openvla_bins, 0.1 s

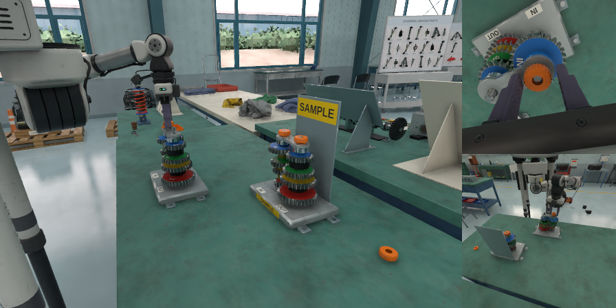R -200 -103 822, 3 94 34, -16 -33 93, 43. Base. Camera 389, -3 -94 -35

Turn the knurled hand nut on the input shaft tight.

128 128 128 128 125 127 100 128 128 128
